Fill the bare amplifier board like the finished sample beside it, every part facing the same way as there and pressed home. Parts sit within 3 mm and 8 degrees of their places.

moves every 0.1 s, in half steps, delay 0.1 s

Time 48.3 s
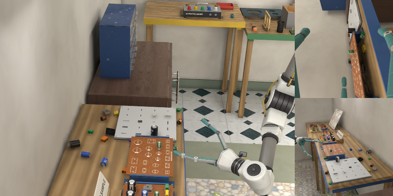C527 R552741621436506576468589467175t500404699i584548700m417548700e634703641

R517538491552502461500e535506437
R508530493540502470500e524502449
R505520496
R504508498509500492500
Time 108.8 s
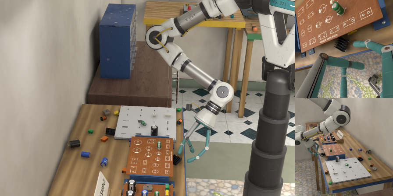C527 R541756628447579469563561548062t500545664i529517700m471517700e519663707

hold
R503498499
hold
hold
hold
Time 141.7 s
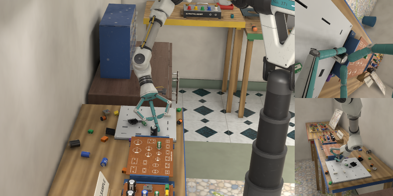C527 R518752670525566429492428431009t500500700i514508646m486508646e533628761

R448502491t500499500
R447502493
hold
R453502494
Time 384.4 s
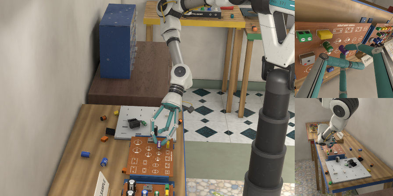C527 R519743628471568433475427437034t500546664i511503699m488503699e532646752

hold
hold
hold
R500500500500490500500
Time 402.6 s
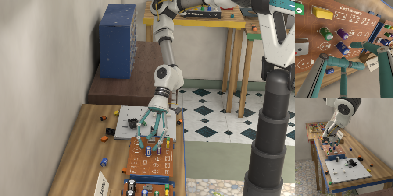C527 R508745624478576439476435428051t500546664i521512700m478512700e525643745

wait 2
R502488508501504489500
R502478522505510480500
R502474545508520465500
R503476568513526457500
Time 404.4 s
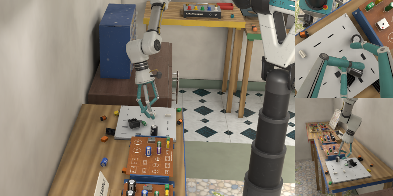C527 R514743686528592474409516461050t500546664i521512700m479512699e531613761

R508520603542536462500
R506520584540532465500
R505520560534528473500
R504518541527520481500
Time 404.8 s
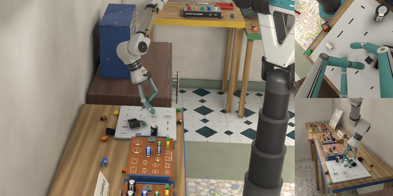C527 R516747705545588487411544488050t500546664i521512700m479512699e529615759

R505512524516512488500
hold
R502500504504502498500
hold
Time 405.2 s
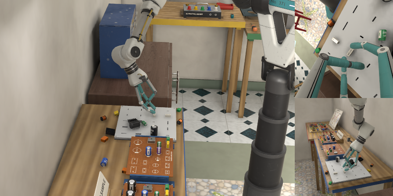C527 R517749711552585492415552502050t500546664i521512700m479512699e527618757

hold
hold
R505490498499490506500
R509482496499476511500
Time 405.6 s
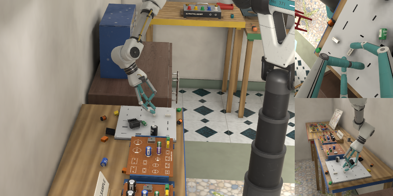C527 R516749711553585493415553502050t500546664i521512700m479512699e527619756

R516478495497460517500
R522480494496444519500
R529482493497432521500
R533486494500422521500
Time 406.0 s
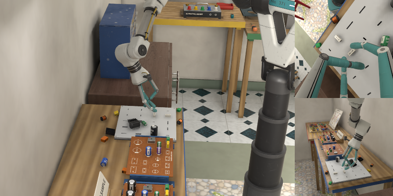C527 R518747711546589501413546484050t500546664i521512700m479512699e528616758

R539490492504416518500
R540494490506414515500
R540498490510414510500
R541502493513414505500
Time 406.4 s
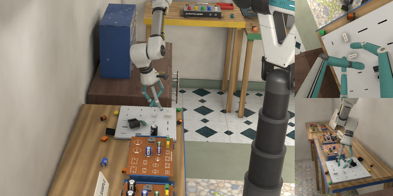C527 R522746711531593521425537445050t500546664i521512700m479512699e528616759

R538506494518414501500e478548467
R538510494521416496500e474556457
R532510493522424494500
R526512494523434492500
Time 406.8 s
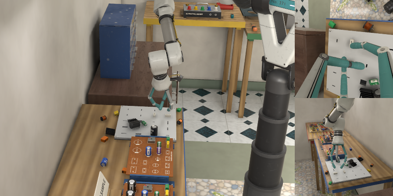C527 R528747712513590541460543419050t500546664i521512700m479512699e525624754

R518512496520448493500
R515512497517462494500
R508508498511476497500
R505502498
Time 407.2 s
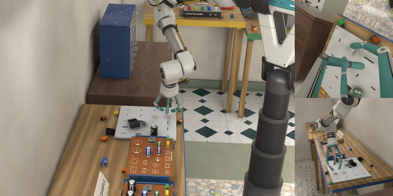C527 R530749712501584554491554416050t500546664i521512700m479512699e522634746

hold
R504498500500500500500
hold
hold
hold
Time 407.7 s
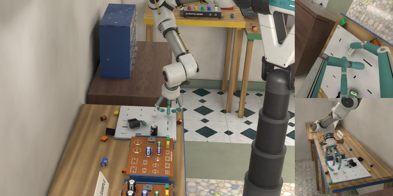C527 R530749712499583556495556417050t500546664i521512700m479512699e521636745

R502498501
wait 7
R503510499499502497500
R504524500498502495500
R504530500500502496500
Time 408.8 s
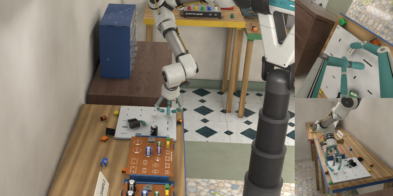C527 R530750712500583556495556417050t500546664i521512700m479512699e521636745

R504526500
R503518499
R503510499
hold
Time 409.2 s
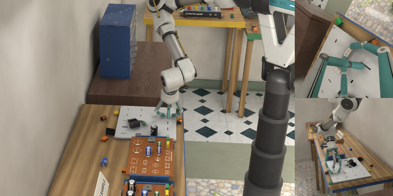C527 R531755712502583556496556417050t500546664i521512700m479512699e521638743

hold
hold
R503500499i500500499
hold
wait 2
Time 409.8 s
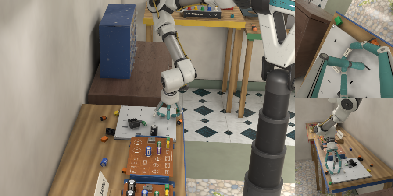C527 R531755712502583556496556417050t500546664i521512699m479512699e521639743

R503500499m499500500
hold
Ri501501501m498501501
R502500501m498502501
Ri501502502
Ri501503502m497503501
Ri501504502m497504501
Ri502505501m497505501
R502502501500500500500i495500501m505500501
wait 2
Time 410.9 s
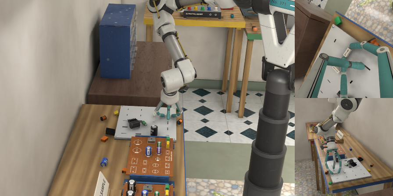C527 R531755712502583556496556417049t500546664i520511700m479512700e521639743

Ri500502502m499502502
Ri501503502m498503502
Ri502504502m497504502
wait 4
R498480499
R492458493501502503500
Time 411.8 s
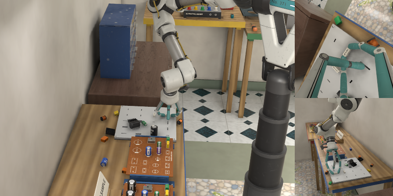C527 R531755712502583556496556417045t500546664i517509701m481510701e521639743

R476440477499514518500
R460434461498528536500
R445442446495540550500
R456460457495532541500
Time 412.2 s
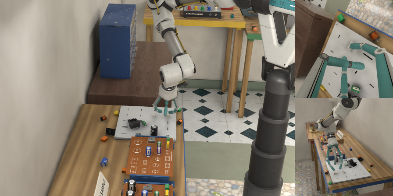C527 R527748709499583555485555417050t500546664i519513703m479514702e521636744

R475480475498518524500
hold
hold
R503498499
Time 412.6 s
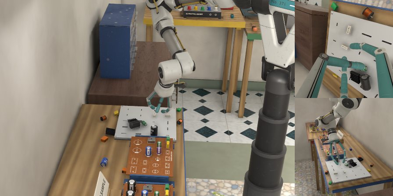C527 R520743703491583554465549420050t500546664i519513703m479514702e520636742

Ri505501499m498500498
hold
Rm499499498
Ri500499498m501499499
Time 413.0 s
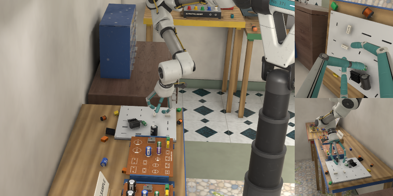C527 R520743703491583555465549420053t500546664i523514702m477514701e520636742

Ri498499498
Ri498499498
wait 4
R494486503493508508500
R481476510486516513500
R457472519476528523500
R437476526468538528500
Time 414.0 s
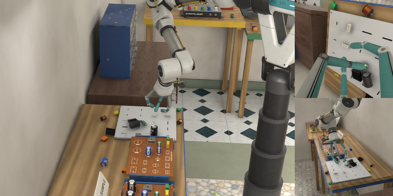C527 R519742704491585552460545420051t500546664i521512699m478513700e520634744

R415486537461546533500
R400494542456552533500
R388504547453554531500
R386514548452556528500
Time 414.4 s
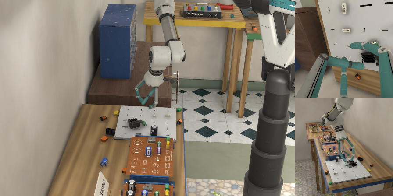C527 R505740708486592537435519427051t500546664i521512699m478513700e526621756

R386526548451556525500
R391536546450556523500
R407542539455552518500
R426544534460546514500
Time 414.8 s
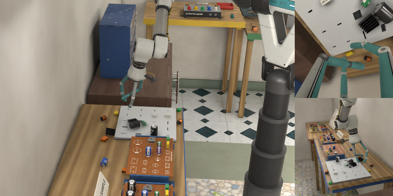C527 R485745715481597516413491452051t500546664i521512699m478513700e532612762

R449544524466536511500
R469538515473528508500
R486524508
R496510502492508502500
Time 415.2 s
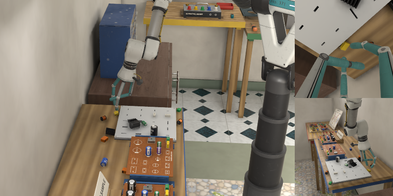C527 R474752719476597500405477477051t500546664i521512699m478513700e532612763

R500502500
hold
hold
hold
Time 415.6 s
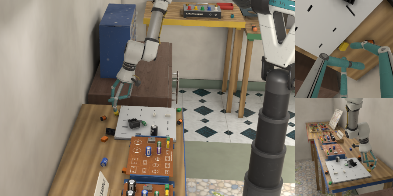C527 R473754719475597498405475481051t500546664i521512699m478513700e532612762

Ri502501500m499501500
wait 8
R510510499502498513500
R519524499503496523500
R523532497504496521500
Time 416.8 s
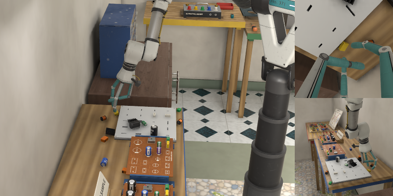C527 R473754719474596498405474481053t500546664i523513699m477514700e532613762

R515528497
R506518497
R501510498
hold
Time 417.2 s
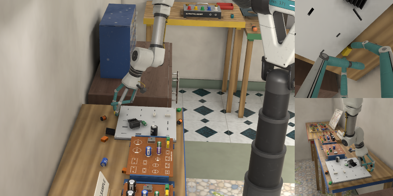C527 R474760719465594499408466479053t500546664i523513699m477514700e531616761

hold
hold
Ri495497501m505497500
Ri496498501m504497501
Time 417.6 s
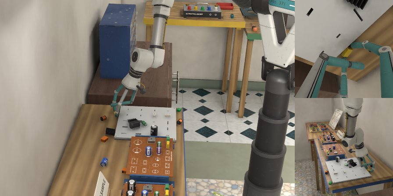C527 R474760719465594499408466479053t500546664i523513699m477514700e531617761

Ri496498501
Ri496497501m504497501
Ri495497501m506497500
Ri496497501m506497500
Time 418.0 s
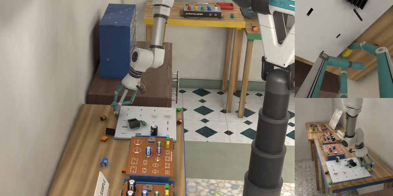C527 R474760719465594499408466479046t500546664i519511701m482510701e531617761

Ri495497500m507497499
Ri494497500m508497499
Rm507498499
hold
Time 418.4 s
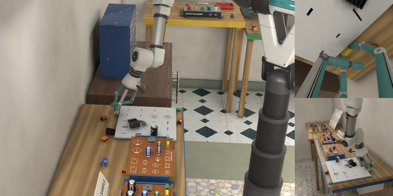C527 R474760719465594499408466479044t500546664i519510703m483508702e531616761

Rm507499498
Ri495497499
hold
hold
R504490500m507500499
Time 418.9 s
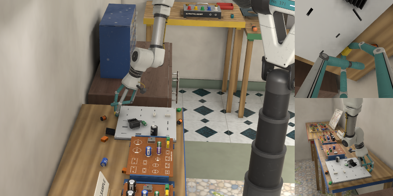C527 R474760719465594499409466479044t500546664i519510703m483508702e531616761

R504478500i495498499
R503466499500500500500m506500499
R503458499
R503458499m505499498
